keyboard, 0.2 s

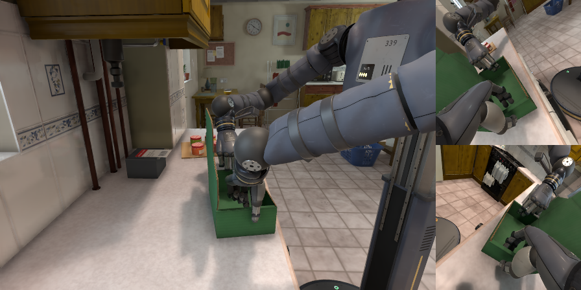R 54 334 698, 7 100 1, 12 0 -99, 24, tips 15 27 125, 24 66 125, 6 66 125, -10 41 67, -21 39 59. L 78 333 493, 7 100 0, 12 0 -99, 24, tips 15 -28 124, 24 -66 126, 6 -66 125, -10 -40 67, -22 -39 59. Base. Camera 1305, 0 32 95, 100 1 0

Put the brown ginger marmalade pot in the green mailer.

R> d1 w1 x1 L> a1 f1
